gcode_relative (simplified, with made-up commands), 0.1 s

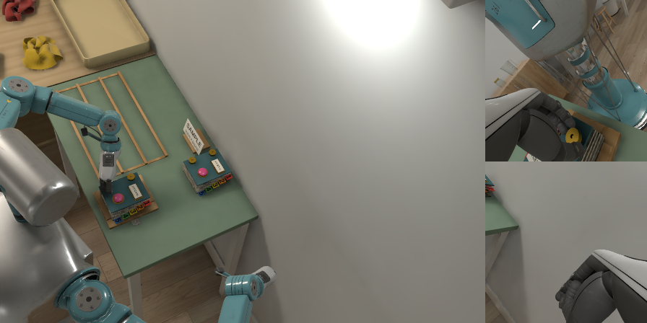R 469 -414 173, 1 0 -100, 100 -9 1, 0, tips 21 44 80, 18 48 125, 6 43 74. L 389 185 91, 0 1 -100, 65 76 1, 23, tips 16 -27 124, 24 -65 125, 6 -65 125. Base. Camera -103 -664 1665, 47 33 -82, 70 -70 12

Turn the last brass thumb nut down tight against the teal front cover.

T2 G91 G1 X0.2 Y0.3 Z0.1 A0.0 B-0.2 C11.2 S23.7
